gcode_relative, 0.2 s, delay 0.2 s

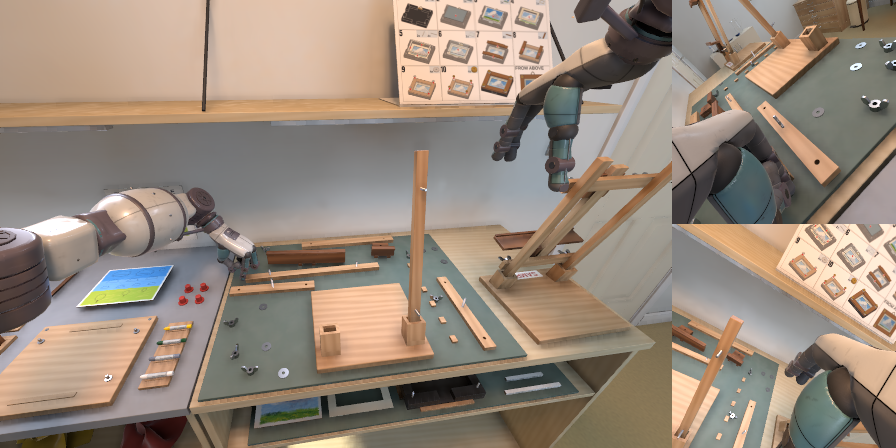R 639 -306 1310, 0 0 -100, 100 0 0, 119, tips 21 -14 152, 30 130 154, 6 130 155. L 870 294 880, 0 1 -100, 13 99 1, 0, tips 30 -55 100, 26 -58 153, 8 -54 93. Base. Head 0 30. Camera 217 0 1442, 87 0 -50, 0 -100 0

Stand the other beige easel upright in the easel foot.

T2 G91 G1 X3.0 Y-21.1 Z0.0
